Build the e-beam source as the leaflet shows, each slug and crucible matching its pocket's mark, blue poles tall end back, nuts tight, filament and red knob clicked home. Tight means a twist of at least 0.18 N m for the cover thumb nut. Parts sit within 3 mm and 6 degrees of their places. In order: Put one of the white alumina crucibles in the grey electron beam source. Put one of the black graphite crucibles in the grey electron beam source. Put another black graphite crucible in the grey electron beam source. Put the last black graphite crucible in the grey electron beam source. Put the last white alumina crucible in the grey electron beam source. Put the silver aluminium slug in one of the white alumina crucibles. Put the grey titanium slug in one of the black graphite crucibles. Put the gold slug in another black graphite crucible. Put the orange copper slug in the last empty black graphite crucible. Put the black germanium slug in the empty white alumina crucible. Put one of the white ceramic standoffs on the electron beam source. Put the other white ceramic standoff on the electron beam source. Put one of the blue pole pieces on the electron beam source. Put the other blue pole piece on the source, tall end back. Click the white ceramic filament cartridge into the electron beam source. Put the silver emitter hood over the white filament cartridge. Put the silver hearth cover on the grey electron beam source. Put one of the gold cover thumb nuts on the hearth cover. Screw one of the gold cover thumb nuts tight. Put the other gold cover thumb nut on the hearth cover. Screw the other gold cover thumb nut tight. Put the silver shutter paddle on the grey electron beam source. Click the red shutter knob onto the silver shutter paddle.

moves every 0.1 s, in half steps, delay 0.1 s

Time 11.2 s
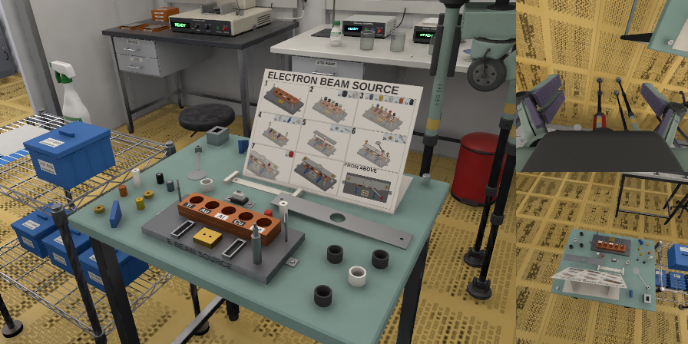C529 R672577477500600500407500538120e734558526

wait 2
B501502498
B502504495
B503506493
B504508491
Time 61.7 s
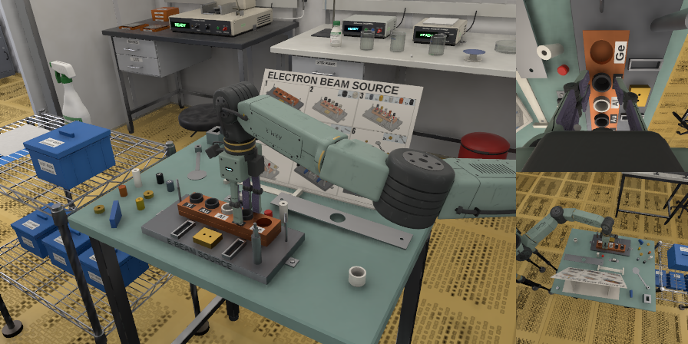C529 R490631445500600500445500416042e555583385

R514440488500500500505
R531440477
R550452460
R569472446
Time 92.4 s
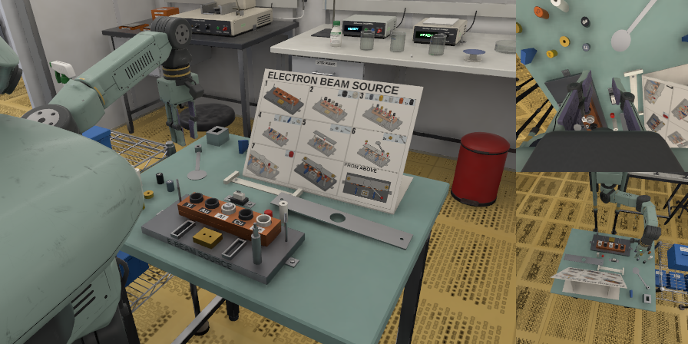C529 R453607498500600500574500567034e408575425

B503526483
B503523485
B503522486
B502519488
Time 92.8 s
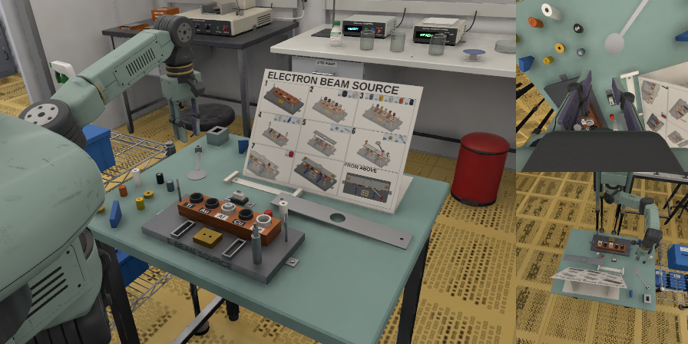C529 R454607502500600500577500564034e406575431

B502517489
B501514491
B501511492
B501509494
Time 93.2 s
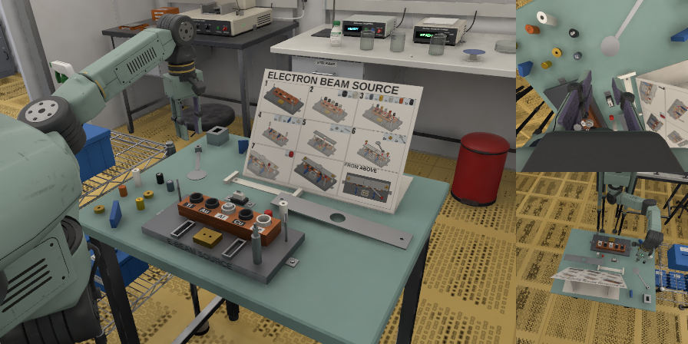C529 R455608505500600500579500561034e404575436

B501507496
B500504498
hold
hold
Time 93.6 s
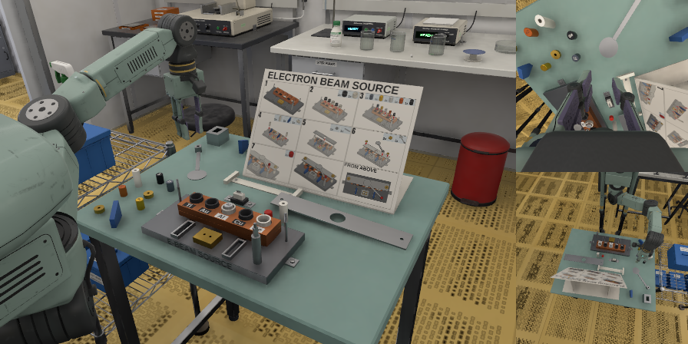C529 R455608506500600500580500560034e403575438

hold
hold
hold
hold
R481514490500498500500
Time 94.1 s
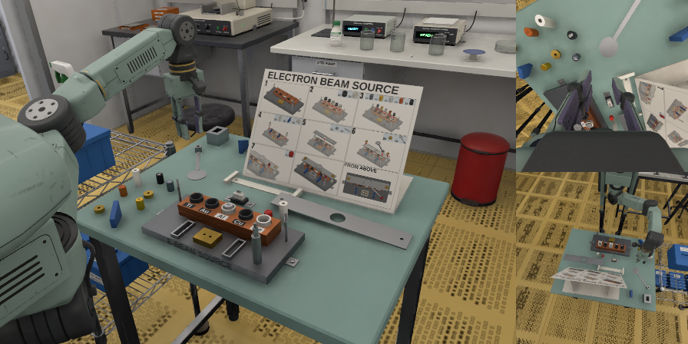C529 R455607506500600500580500560034e403575437

R462532483500496500500
R444548475500494500500
R436558472500494500500
R442570473500492500500
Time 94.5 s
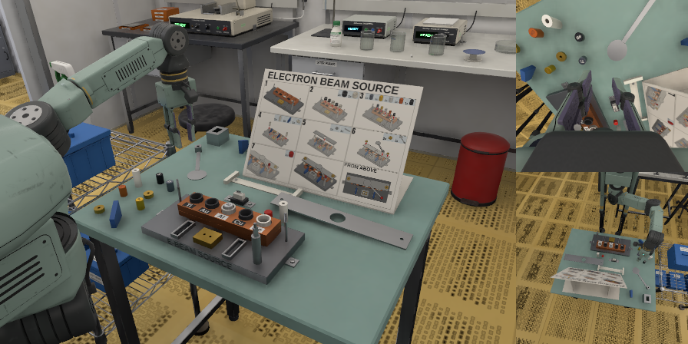C529 R448613503500600500579500562034e394578435

R455578480498492500500
R474572487498494500500
R489552496500496500500
R496528497
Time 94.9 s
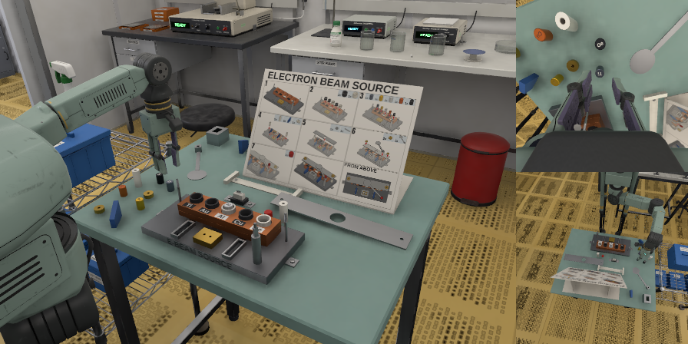C529 R439629498500600500575500566034e381585431

R500510500
hold
R500500500
hold
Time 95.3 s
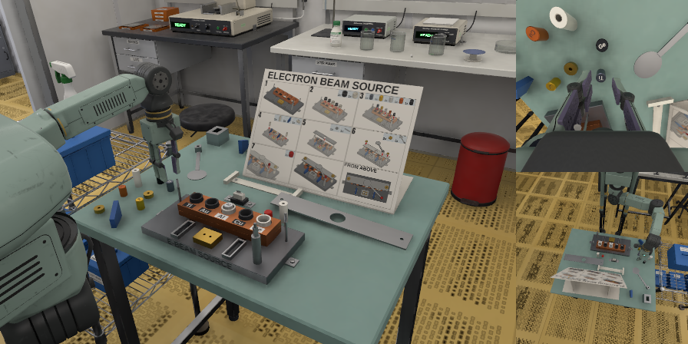C529 R438633498500600500575500567034e380587431

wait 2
R498512500
R496526499
R496530499
R500522500
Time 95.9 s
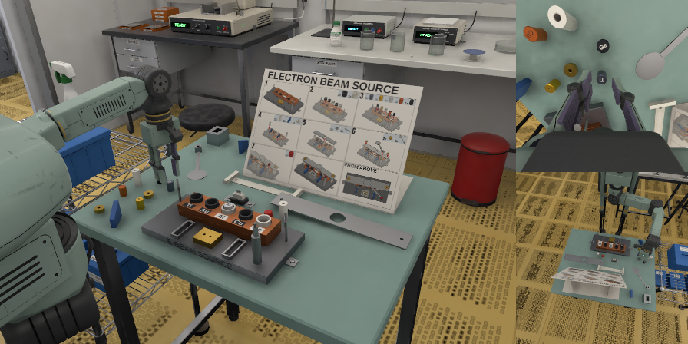C529 R437636498500600500575500567034e378589431

R500512500
hold
hold
R500500498498500500481
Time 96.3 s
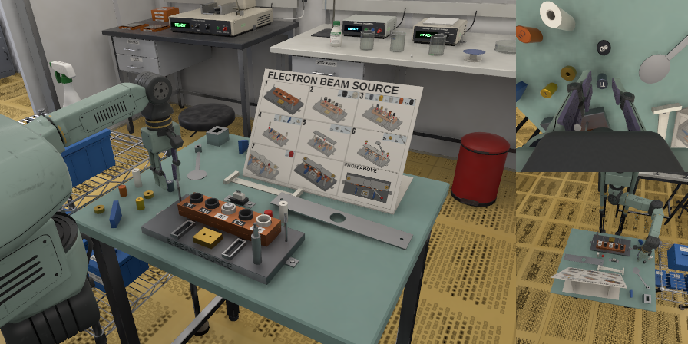C529 R437638498500600500575500567034e378590431

hold
hold
hold
hold
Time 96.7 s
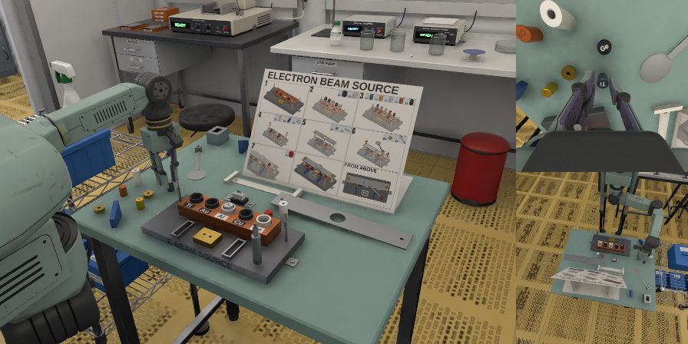C529 R437638498500600499575500567021e378590431

hold
R502484500502498500500
R506456499502496500497
R518432493500494500497
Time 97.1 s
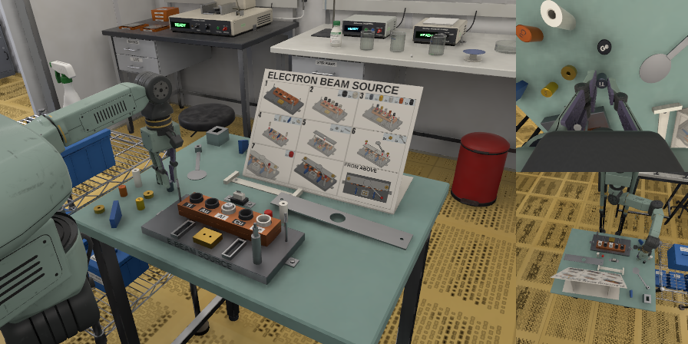C529 R438636498500600500574500567018e379588431

R537424485500490500497
R558432472500486500497
R575446457500484500500
R574464440500484500500
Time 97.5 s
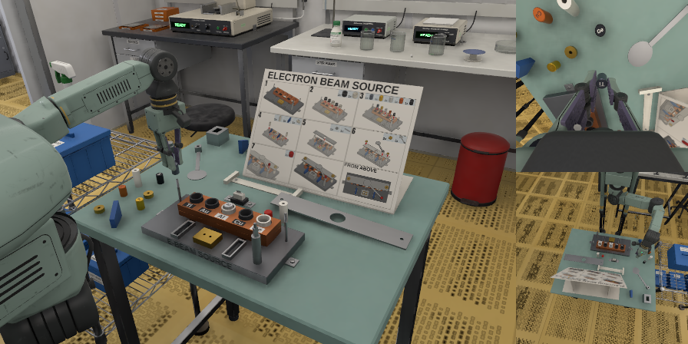C529 R445622494500600500569500572018e383581431

R565478422498484500500
R543492412498484498500
R524504403498486498500
R510514412498488500500
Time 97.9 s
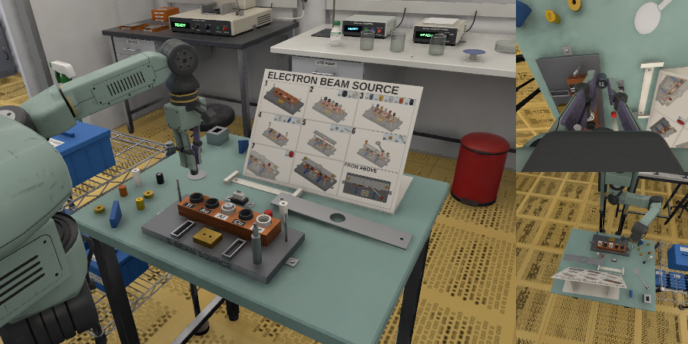C529 R460617476500600501559499581018e383576430

R501526439498492500500
R500524469
R500514490
hold
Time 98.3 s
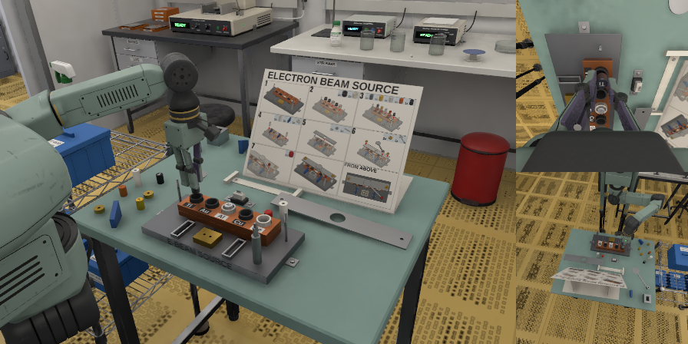C529 R460621465500600500555500583018e379577428

hold
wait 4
R500502500
R500504500
R500508500
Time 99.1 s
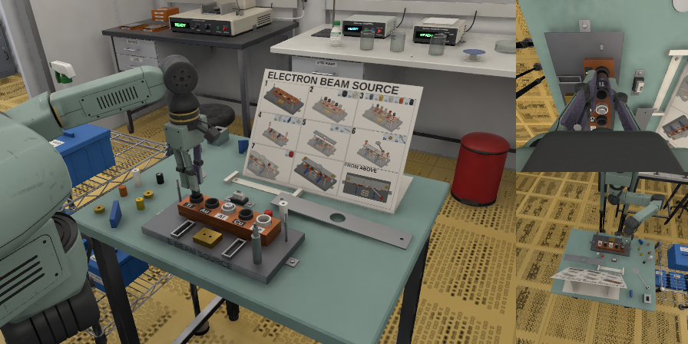C529 R460622465500600500555500583018e379578428

R500510500
R500510500
R500510500
R500510500
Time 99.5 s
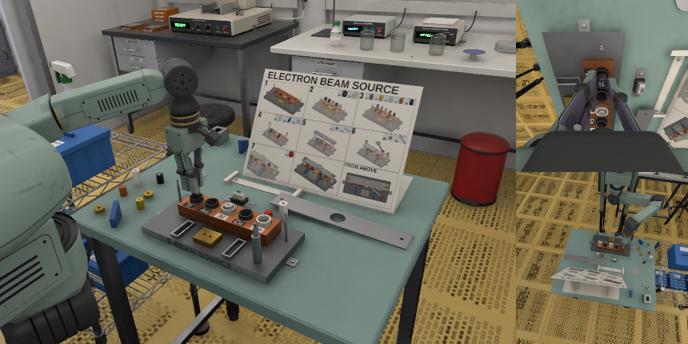C529 R460624465500600500555500583018e379579428

R500510500
R500508500
R500508500
R500508500
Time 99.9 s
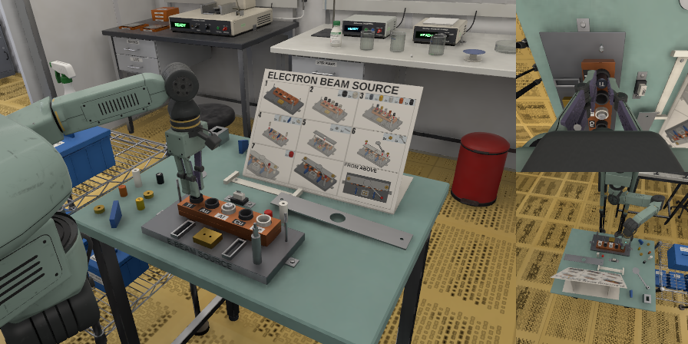C529 R460626465500600500555500583018e379579428

R500510500
R500510500
R500510500
R500508500
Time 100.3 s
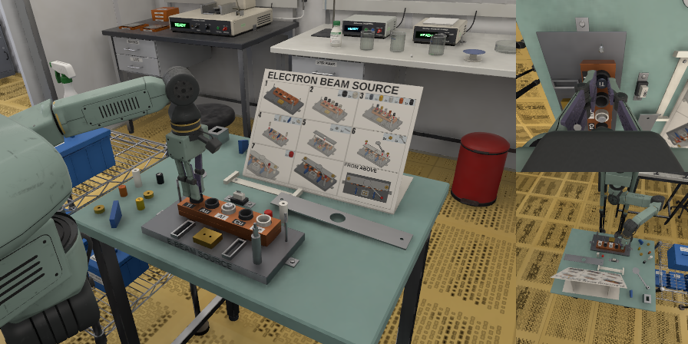C529 R460628465500600500555500583018e379581428

hold
hold
R500502500500500500511
hold
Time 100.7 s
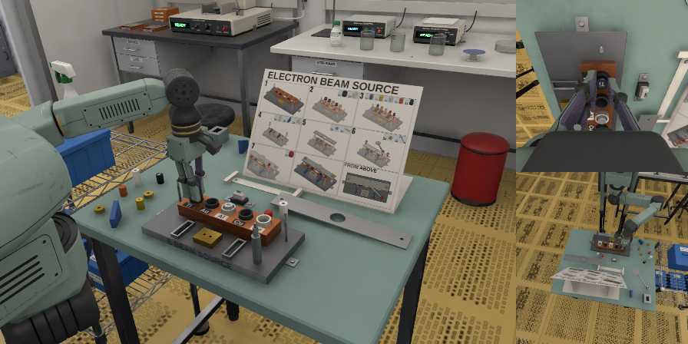C529 R460629465500600500555500583018e379581428

hold
hold
hold
hold
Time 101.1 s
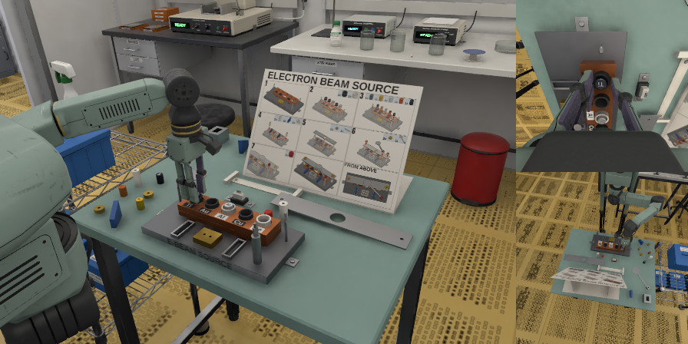C529 R460629465500600500555500583029e379581428

R498488502
R491462502
R474444507500500500505
R450444515
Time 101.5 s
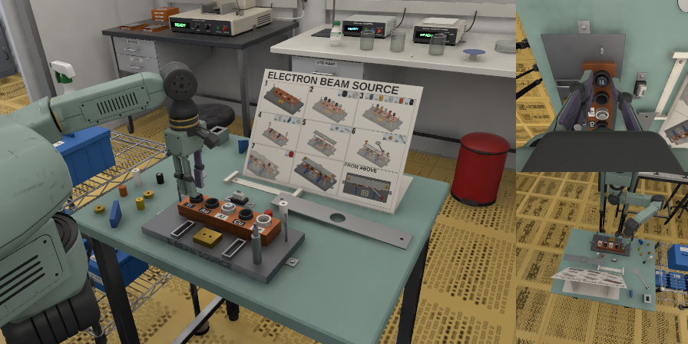C529 R459624465500600500555500583029e378579428

R426456525
R409476532
R398494534
R394510533e451500456
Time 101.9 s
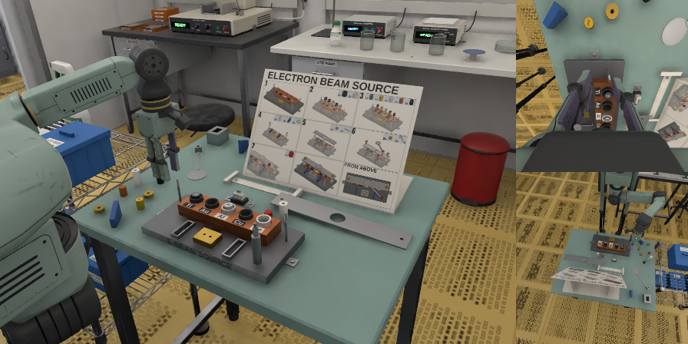C529 R442616471501600500555500583034e372577422

R407530530500498502500e459494458
R427552523e467508470
R452566516
R476566508
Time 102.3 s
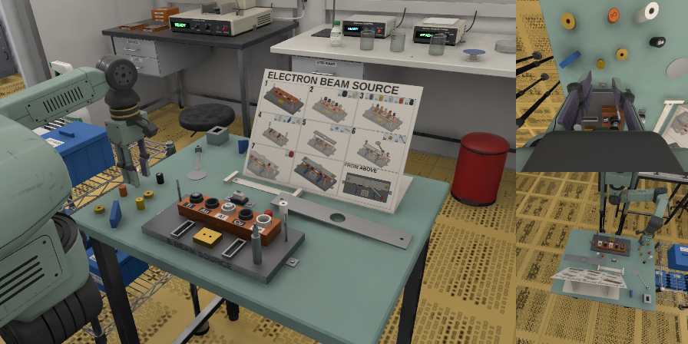C529 R423626477500600500554500584034e361580413

R491548502
R498524502
hold
hold
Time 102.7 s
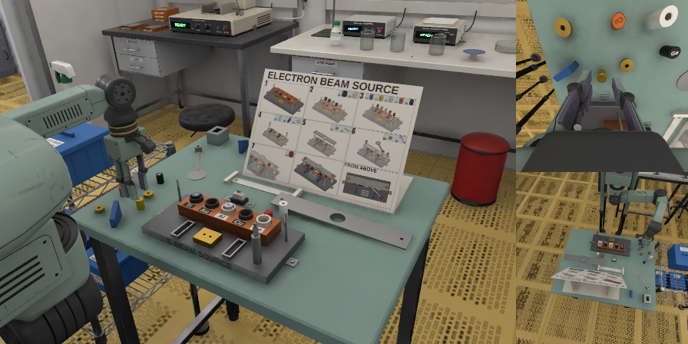C529 R422633477500600500555500584034e360584413

hold
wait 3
R502514500
R502526500
R502528500
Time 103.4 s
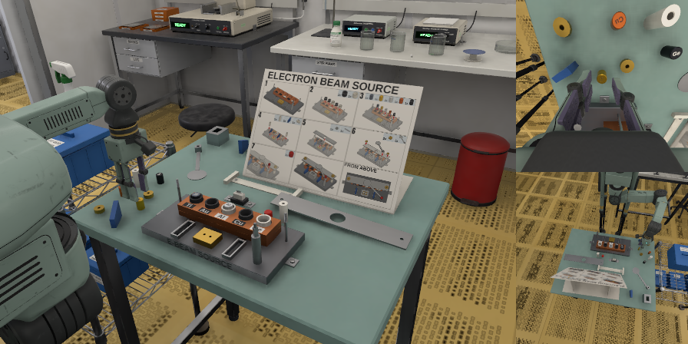C529 R422634477500600500554500584034e360584413

R500522498
R500512498
hold
hold
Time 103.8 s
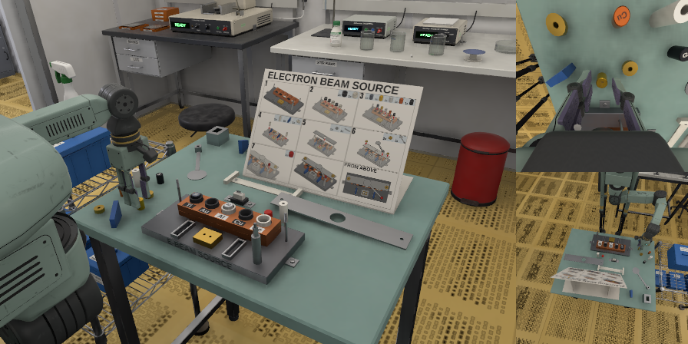C529 R422638477500600500555500584034e359586413

R500500500500500500481
hold
hold
hold
hold
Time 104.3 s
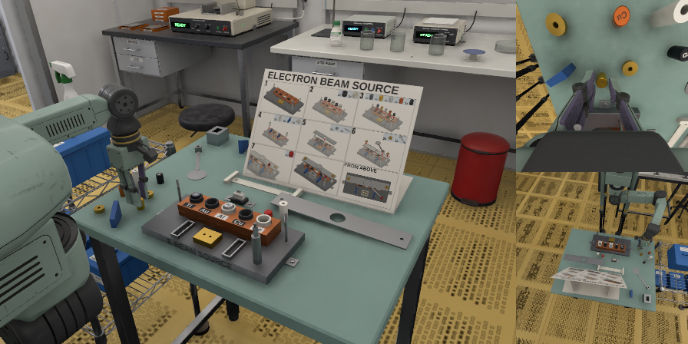C529 R422638477500600500555500584019e359586413

hold
R500488498500500500496
R505466495
R515450482
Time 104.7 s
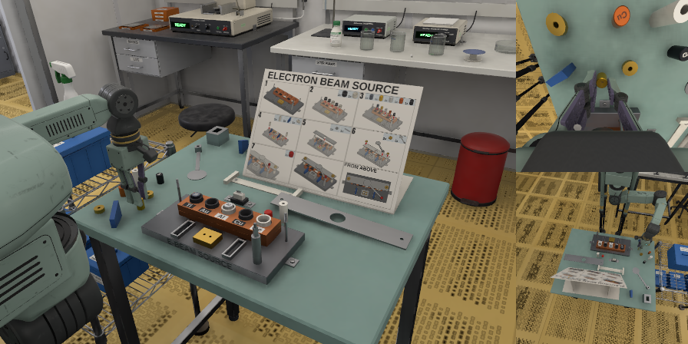C529 R423637477500600500555500584019e359585413

R531446463
R548452450
R560460442
R572472442
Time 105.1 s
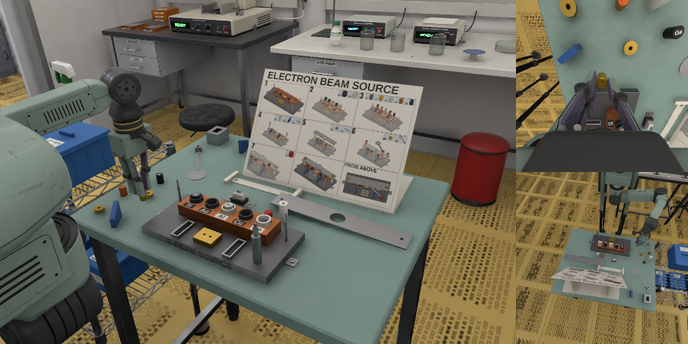C529 R429627470500600500554500584019e361580412

R583478446
R591482460
R594486475
R596490487
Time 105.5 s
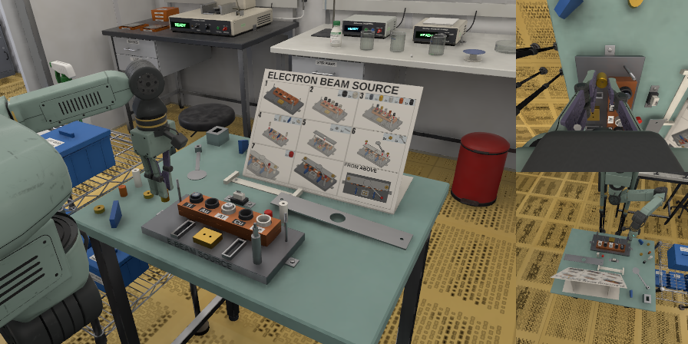C529 R448621458499600500555500584019e371573419

R596492497
R580498505
R558508505
R534510504
